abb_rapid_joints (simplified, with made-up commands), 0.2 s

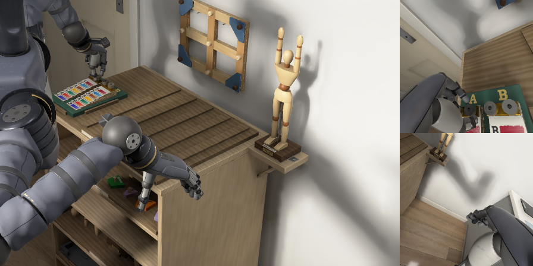R joints 107 108 -82 137 -83 74 -168, 341 -360 257, 0 0 -100, 94 34 0, 96, tips 15 -12 123, 21 106 124, 4 106 125, -13 107 122, -28 104 102. L joints 1 128 -60 125 19 -30 136, 289 582 78, 0 -1 -100, -59 -80 0, 14, tips 16 -26 124, 15 -67 126, 7 -43 69, -10 -40 60, -21 -39 54. Torso joints 643. Base. Camera 126 -1454 1109, 21 82 -53, 97 -23 4
T_ROB_R: MoveAbsJ [107.0,107.8,-82.2,137.4,-82.9,73.5,-168.5], v10, fine, tool0;
T_ROB_R: g_MoveTo 96.0;
T_ROB_R: Set_thumb [15.0,-12.0,123.1];
T_ROB_R: Set_index [21.1,105.6,124.2];
T_ROB_R: Set_middle [4.0,106.3,125.3];
T_ROB_R: Set_ring [-12.5,106.7,121.6];
T_ROB_R: Set_little [-28.2,104.4,102.2];
T_ROB_L: MoveAbsJ [1.2,127.7,-60.2,125.2,19.3,-29.8,135.7], v10, fine, tool0;
T_ROB_L: g_MoveTo 14.2;
T_ROB_L: Set_thumb [15.9,-26.0,124.4];
T_ROB_L: Set_index [15.4,-67.4,125.7];
T_ROB_L: Set_middle [6.6,-43.0,68.8];
T_ROB_L: Set_ring [-9.9,-40.4,59.9];
T_ROB_L: Set_little [-21.1,-39.5,53.9];
Set_torso [642.5];
Set_base [0.0,0.0,0.0];

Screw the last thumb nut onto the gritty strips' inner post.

T_ROB_R: MoveAbsJ [107.1,107.9,-82.2,137.5,-82.8,73.6,-168.5], v10, fine, tool0;
T_ROB_L: MoveAbsJ [-6.6,127.4,-49.1,126.0,41.7,-43.5,140.3], v300, fine, tool0;
T_ROB_L: g_MoveTo 13.6;
T_ROB_L: Set_thumb [15.1,-26.3,124.3];
T_ROB_L: Set_index [15.4,-66.6,125.7];
T_ROB_L: Set_middle [6.6,-43.3,71.3];
T_ROB_L: Set_ring [-9.8,-40.5,64.4];
T_ROB_L: Set_little [-21.3,-39.3,57.4];
Set_base [-0.1,-0.1,0.0];
